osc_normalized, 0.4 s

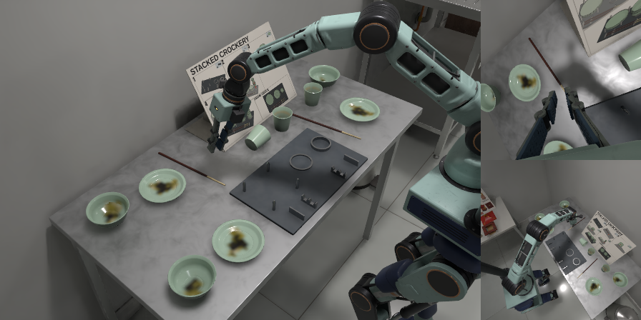R 619 361 129, 20 23 -95, -9 -96 -25, 20. Base. Camera -219 977 1041, 56 -47 -69, -66 -75 -2

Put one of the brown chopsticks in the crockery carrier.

[0.333, 0.211, -0.235, -0.208, -0.262, 0.292, 0.70, 0.000, 0.000, 0.000]
